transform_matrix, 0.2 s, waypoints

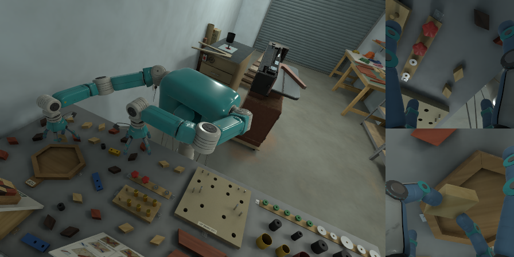R 579 -429 84, -1 0 -100, 72 70 0, 27, tips 0 -20 111, 77 0 121, 0 20 111, -77 0 121. L 417 -45 210, 0 0 -100, 0 -100 0, 126, tips 0 73 123, 73 0 123, 0 -73 123, -73 0 123. Base. Camera 833 408 893, -68 -33 -66, -57 80 19
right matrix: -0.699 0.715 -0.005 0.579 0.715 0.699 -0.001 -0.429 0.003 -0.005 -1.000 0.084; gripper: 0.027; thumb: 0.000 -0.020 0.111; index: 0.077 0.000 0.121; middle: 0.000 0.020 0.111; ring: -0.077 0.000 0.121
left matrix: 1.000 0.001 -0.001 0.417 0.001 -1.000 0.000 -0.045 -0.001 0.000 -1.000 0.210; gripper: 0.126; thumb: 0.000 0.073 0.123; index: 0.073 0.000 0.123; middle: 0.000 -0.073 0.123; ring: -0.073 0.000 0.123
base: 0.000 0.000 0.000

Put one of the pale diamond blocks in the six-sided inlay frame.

right matrix: -0.672 0.741 0.003 0.598 0.741 0.672 -0.005 -0.407 -0.006 -0.001 -1.000 0.069; gripper: 0.012; thumb: 0.000 -0.010 0.104; index: 0.076 0.000 0.122; middle: 0.000 0.004 0.100; ring: -0.076 0.000 0.122
left matrix: 1.000 0.001 -0.001 0.417 0.001 -1.000 0.000 -0.044 -0.001 0.000 -1.000 0.210
